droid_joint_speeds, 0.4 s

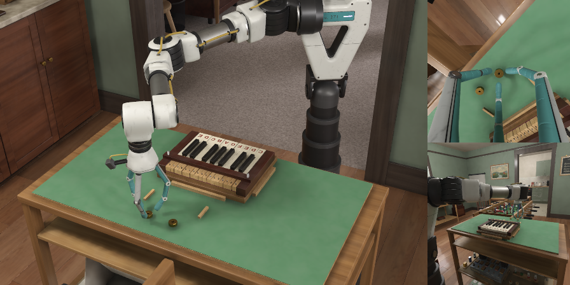R joints 78 66 -74 73 83 -90 -159, 578 -612 43, 0 0 -100, -97 26 0, 37, tips 0 -25 200, 22 13 200, -22 12 200. Torso joints 340. Base. Camera 1845 -456 1072, -84 2 -54, 4 100 -3

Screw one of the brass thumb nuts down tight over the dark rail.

[-0.04, -0.01, 0.00, -0.01, -0.01, 0.04, 0.00, 0.88, 0.000, 0.015, -0.004, -0.016, -0.008, -0.004, 0.015, -0.007, -0.004, 0.000, 0.000, 0.000, 0.000]
